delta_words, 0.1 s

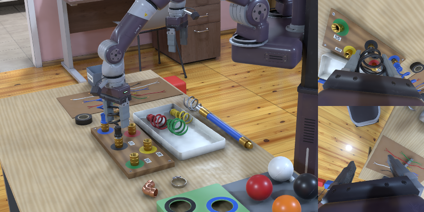R 51 625 2048, 0 100 0, -47 0 -88, 94. L -160 694 1500, 1 100 0, -74 0 68, 59. Camera 803, -2 40 92, 100 4 0

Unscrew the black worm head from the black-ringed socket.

R right 0 tipaway 0 L right 1 near 1 ccw 28 close 5
